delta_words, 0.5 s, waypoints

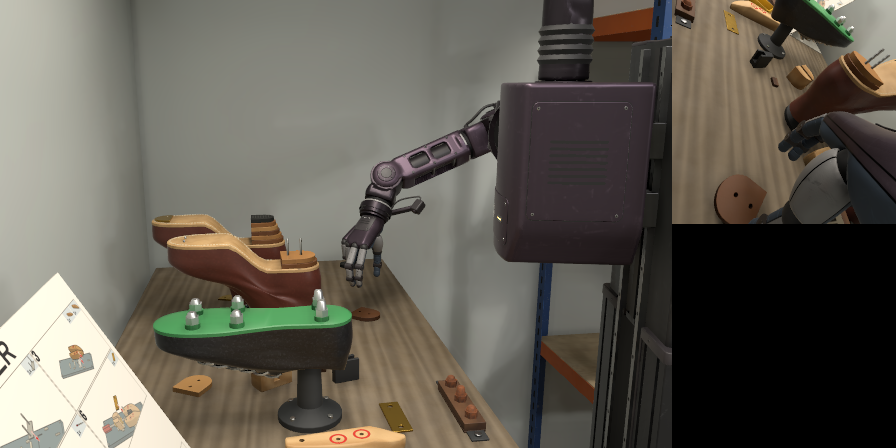R 57 373 1189, 0 100 -1, -56 -1 -83, 64, tips 13 1 104, 20 78 105, 6 78 105, -9 33 55, -18 32 50. Base. Camera 456, 0 22 98, 100 1 0

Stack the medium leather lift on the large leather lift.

R left 3 down 72 away 1 tipaway 0 close 1t500500500i500500500m500500500r500500500l500500500 B500500500
